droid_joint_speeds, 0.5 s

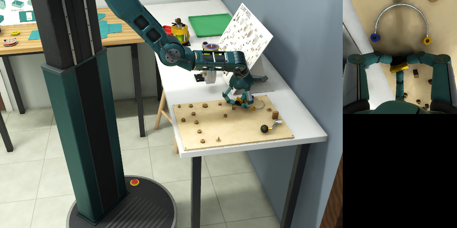R joints -48 29 51 34 -55 121, 378 403 8, 0 0 -100, 5 -100 0, 36, tips 0 -27 136, 22 13 137, -23 13 137. Torso joints 745. Base. Camera 910 -818 883, -48 66 -57, 82 57 -3

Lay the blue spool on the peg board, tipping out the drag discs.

[0.00, -0.03, 0.13, -0.04, -0.09, 0.07, 0.59, 0.000, -0.025, 0.021, 0.029, 0.017, 0.026, -0.025, 0.017, 0.026, 0.000, 0.000, 0.000, 0.000]
